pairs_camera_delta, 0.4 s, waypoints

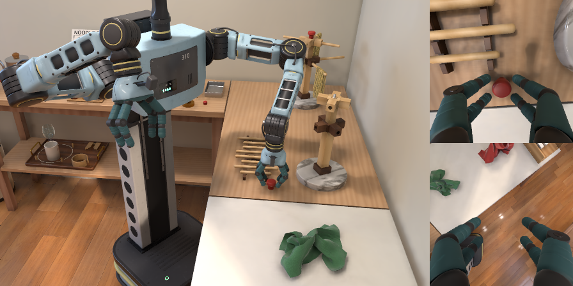R -162 -15 904, 17 97 19, -70 25 -66, 66, tips 19 -41 131, 19 41 131, -19 41 131, -19 -41 131. L 196 129 1428, 0 85 53, 98 11 -17, 33, tips 19 25 131, 19 -24 131, -19 -25 131, -19 24 131. Base. Camera 897, 0 -85 -53

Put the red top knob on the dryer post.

R: position x=+0 y=+0 z=+0 grip=+1 index index_x=+0 index_y=+1 index_z=+0 middle middle_x=+0 middle_y=+0 middle_z=+0 ring ring_x=+0 ring_y=+0 ring_z=+0 | L: position x=+0 y=+3 z=+2 rotation rx=+0.1 ry=-0.1 rz=+0.0 grip=-14 thumb thumb_x=+0 thumb_y=-7 thumb_z=+0 index index_x=+0 index_y=+8 index_z=+0 middle middle_x=+0 middle_y=+8 middle_z=+0 ring ring_x=+0 ring_y=-7 ring_z=+0 | base forward=+0 left=+0 turn_left=+0.0
